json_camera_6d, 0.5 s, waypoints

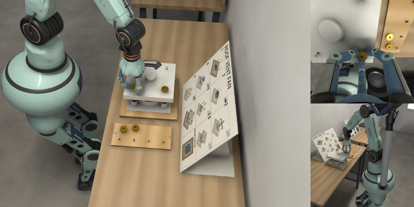R -81 -67 1279, -1 64 77, -57 63 -53, 21, tips 0 -18 146, 15 9 146, -18 9 146. Base. Camera 1071, 1 -64 -77
{"arm": {"position": [-0.081, -0.067, 1.279], "rotation": [0.819, 0.444, -0.363, -0.574, 0.625, -0.529], "gripper": 0.021, "thumb": [0.000, -0.018, 0.146], "index": [0.015, 0.009, 0.146], "middle": [-0.018, 0.009, 0.146]}, "base": [0.000, 0.000, 0.000]}

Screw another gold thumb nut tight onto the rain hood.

{"arm": {"position": [-0.082, -0.067, 1.278], "rotation": [-0.208, 0.744, -0.635, -0.978, -0.170, 0.122], "gripper": 0.006, "thumb": [0.000, -0.008, 0.141], "index": [0.000, 0.005, 0.140], "middle": [-0.004, 0.001, 0.139]}, "base": [0.000, 0.000, 0.000]}
